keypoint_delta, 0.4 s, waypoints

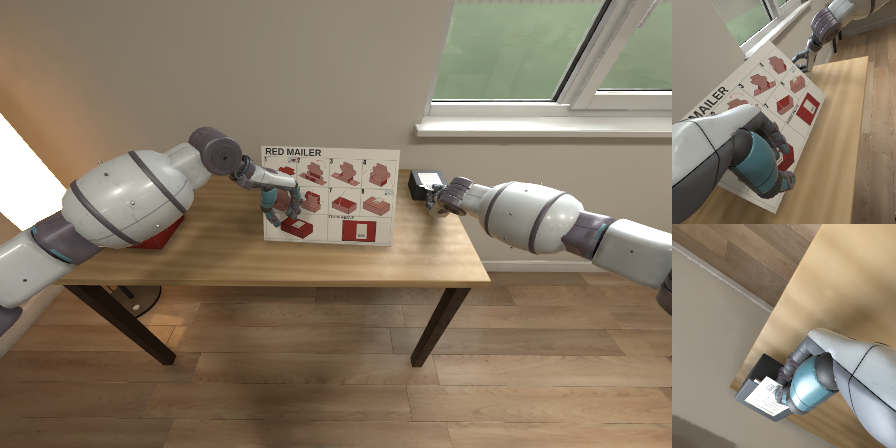R 361 559 777, 2 8 100, 0 100 -8, 0, tips 22 45 152, 30 61 153, 6 62 153. L -143 475 539, 3 100 -7, -71 -3 -71, 31, tips 21 -32 153, 30 -83 154, 5 -83 154. Base. Head 0 43. Camera 1410, 0 68 73, 100 0 0

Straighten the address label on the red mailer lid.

R500499489500501499500501499t501514495i499492497m500496499 L500500500t500500500m500500500 B500500500 E500500
